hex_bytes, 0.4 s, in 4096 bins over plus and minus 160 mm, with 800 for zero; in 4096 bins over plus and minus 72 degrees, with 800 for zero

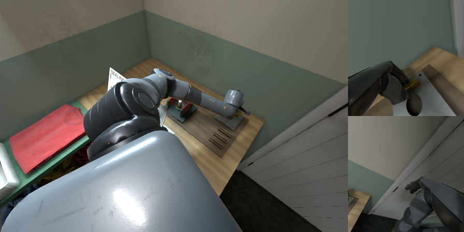R 472 137 213, 0 100 0, 86 0 51, 96, tips 17 -13 122, 29 106 123, 6 107 125, -18 107 121. L 360 657 492, 1 100 0, -68 0 -73, 7, tips 17 -35 123, 25 -59 125, 6 -59 125, -13 -40 65. Base. Head 59 55. Camera 697, 0 82 57, 100 0 0

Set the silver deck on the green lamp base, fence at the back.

8008008008008008000008008008008008008008008008008008008007D68216A1800800800FFF80C7D57E880082C7E28008237E67FF7FF7DD800800800800800
